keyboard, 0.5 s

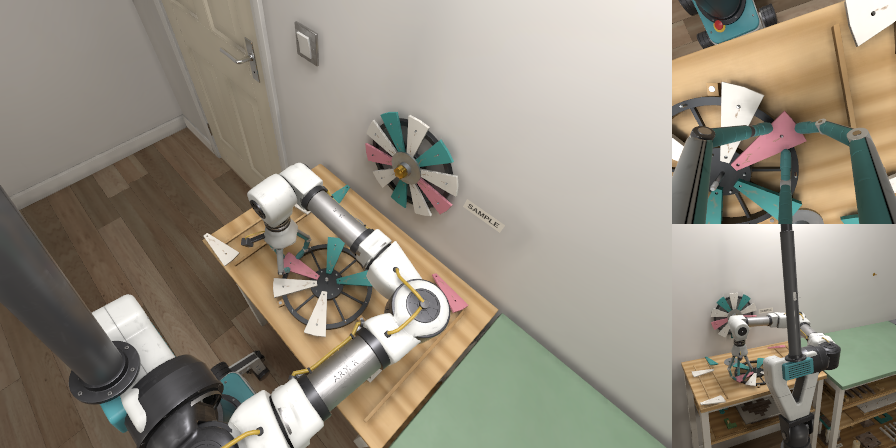R -126 840 442, 1 100 4, 8 -4 100, 37, tips 0 -24 197, 21 12 198, -22 15 198. Camera 867, 0 83 56, 100 -1 0

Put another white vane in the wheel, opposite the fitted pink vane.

> r2 z21 thumb 0 -16 4 index 19 11 5 middle -19 11 5
